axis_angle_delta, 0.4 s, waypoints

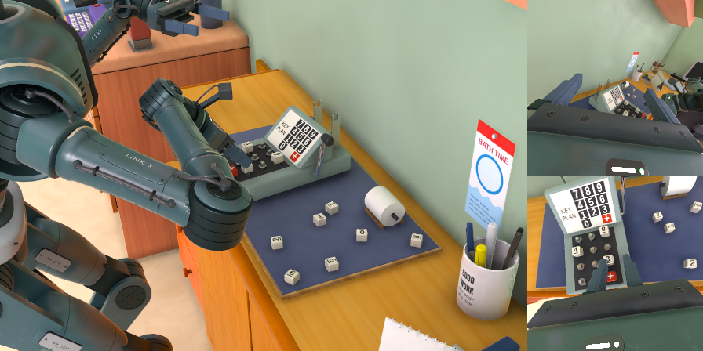R 402 -99 866, 66 10 -75, 16 -99 1, 28. L 426 172 1039, 68 -73 -7, -73 -68 7, 110. Base. Camera 127 -1144 1524, 25 80 -55, 95 -32 -4

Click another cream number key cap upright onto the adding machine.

right position: 12.5 -9.3 -3.7; rotation: 0.18 -0.58 0.79 4.9; gripper: 3.0
left position: 0.0 0.0 0.0
